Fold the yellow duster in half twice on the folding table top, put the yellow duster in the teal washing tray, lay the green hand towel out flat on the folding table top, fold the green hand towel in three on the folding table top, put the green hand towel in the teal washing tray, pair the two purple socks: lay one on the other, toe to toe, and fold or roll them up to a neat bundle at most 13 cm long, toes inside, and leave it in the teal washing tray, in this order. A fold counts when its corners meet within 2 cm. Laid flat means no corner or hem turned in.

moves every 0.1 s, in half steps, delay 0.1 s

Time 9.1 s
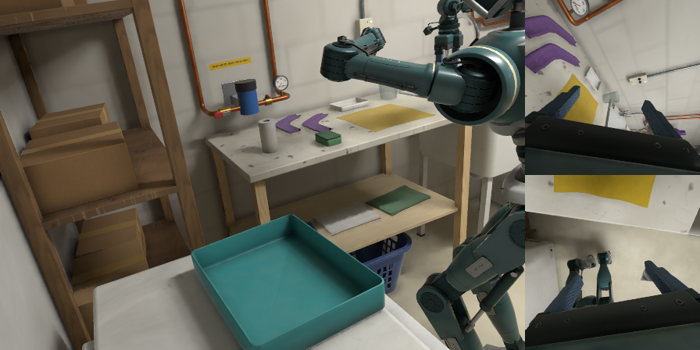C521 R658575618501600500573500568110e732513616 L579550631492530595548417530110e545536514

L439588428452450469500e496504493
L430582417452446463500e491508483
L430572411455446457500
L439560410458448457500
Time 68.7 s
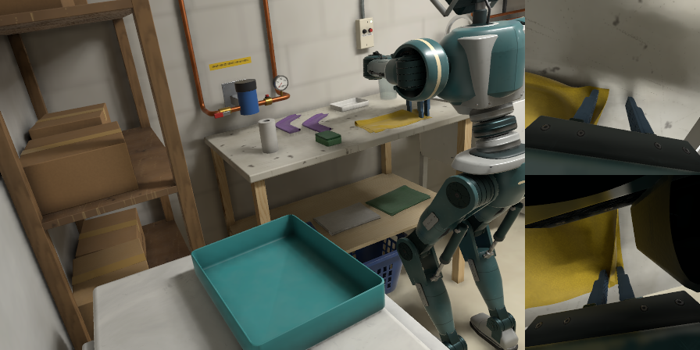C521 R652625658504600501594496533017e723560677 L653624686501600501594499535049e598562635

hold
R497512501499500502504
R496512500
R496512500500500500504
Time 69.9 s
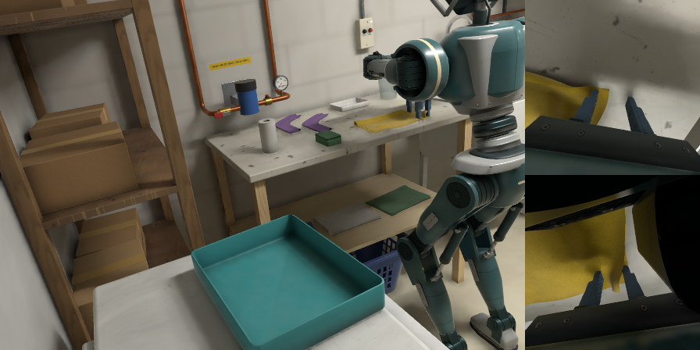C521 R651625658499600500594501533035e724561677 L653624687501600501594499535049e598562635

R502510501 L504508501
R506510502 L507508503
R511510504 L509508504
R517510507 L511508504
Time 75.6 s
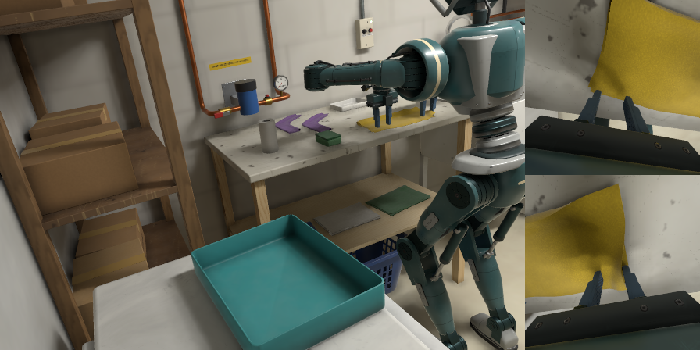C521 R656624659490599497594511534036e735561674 L604618637500600500594500534041e540556599

L496468542
L498478532
L497490518
hold
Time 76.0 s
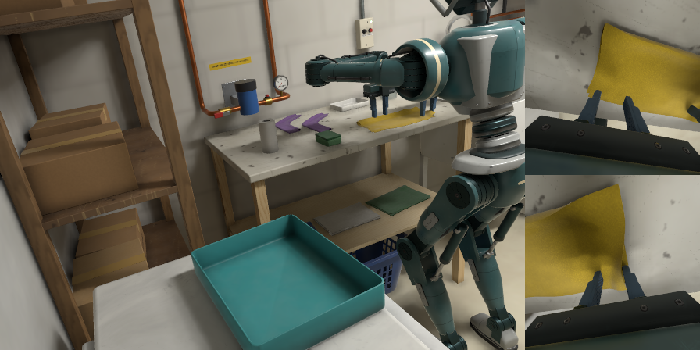C521 R656624659490599497594511533036e735561674 L603612645500600500594500534041e542554601

hold
hold
R502504501 L506500511
R504502501 L511500526499500502503
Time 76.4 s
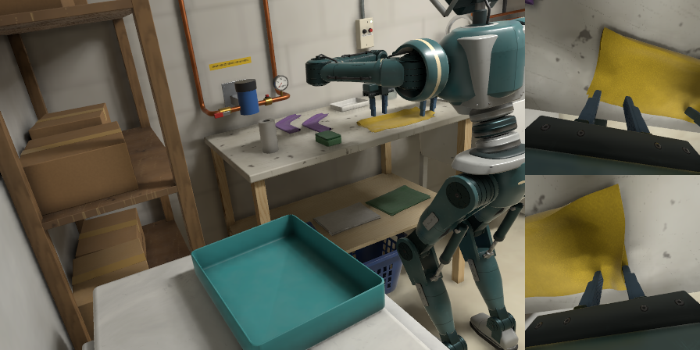C521 R656624659490599497594511533036e735561674 L603612646500600500594500534041e542554601

R504496501 L520498547499502502500e528490537
R506490502500500500504 L528496565500504500500
R507484503501500498500 L535496579500504500500
R506482502501500498503 L544500584500506500500
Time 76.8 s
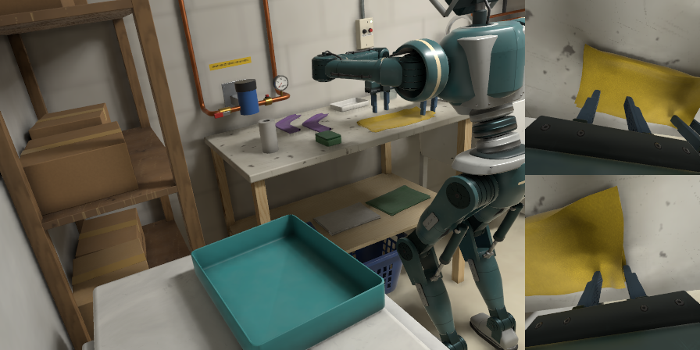C521 R657623660490599497594511533040e736561674 L608611658500600500595500532044e548553609

R506482502501502498500 L557502579499504502500
R506484502 L568504566501502503503
R504484500501502498500 L580506554500502504500e584500553
R504486500499504497503 L586508543500502504500e592498550
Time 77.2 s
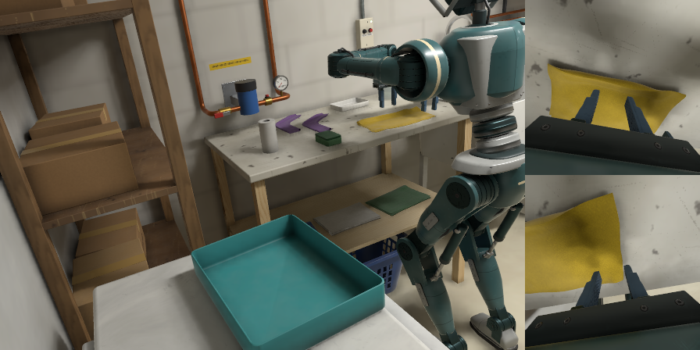C521 R658619660491600497594509532041e737559674 L622611674498600499596502530047e564554623

R503486499 L593510537500500504500e597504543
R503486499500504500500 L592510535500500506500e604508537
R503488499 L584510532e597502526
R504490500500504500500 L574510525501500503500e586504517
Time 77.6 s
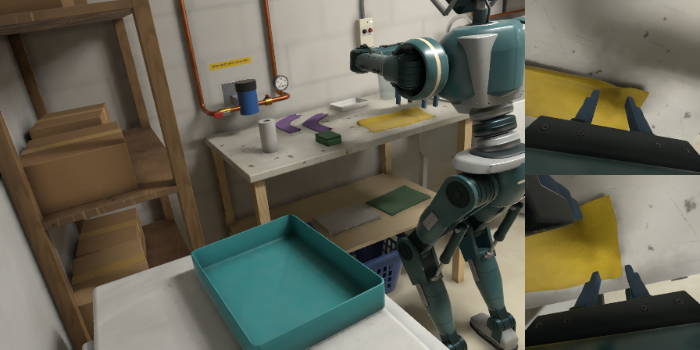C521 R659615660492600497595508530044e737557674 L642613682494600497596507529047e586554633

R503492499 L553506519501500503500
R500494500 L532502513
L515502506
L504500501500500500500
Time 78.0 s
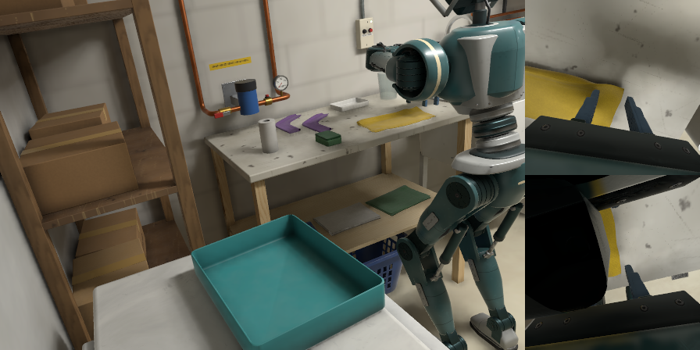C521 R659614660492600497596508528044e738556673 L652614685492600497595508529047e601555635

hold
hold
R501508498 L504510500
R504518495 L510520497
R505530493 L514530497
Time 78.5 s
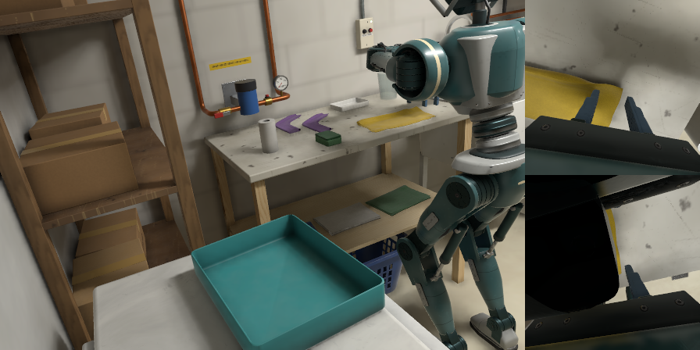C521 R659615660492600497596508528044e738557673 L653615685492600497595508529047e602556635

R504538495501498498500 L514536497502498501500
R503538497 L509536499
R501532498 L503532499
R500524500 L500524500
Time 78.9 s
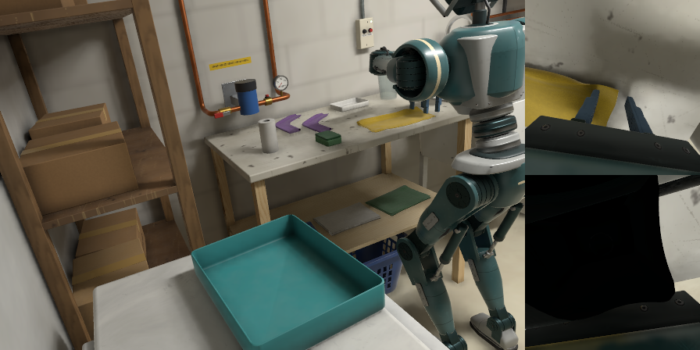C521 R660623658493600497595507529044e738561673 L655623685492600498595508530047e604561635

R502516501 L500514500
R502510501
hold
hold
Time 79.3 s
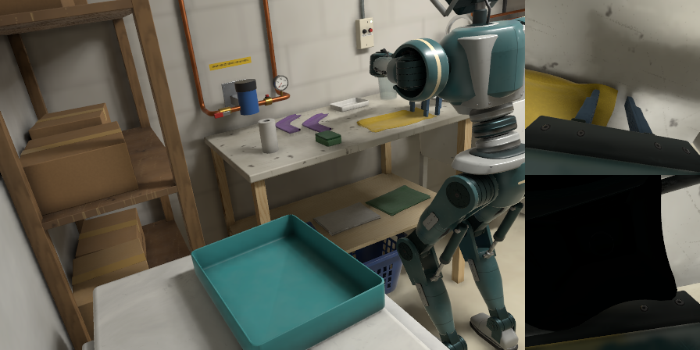C521 R660625658493600498595507529044e738562673 L655624685493600499595507530046e604561635

R496510499499500502493 L494514500499500502491
R492512499499500502484 L490512498499500502482
R486512497 L484512496
R479512494499500504486 L477512493498500506484
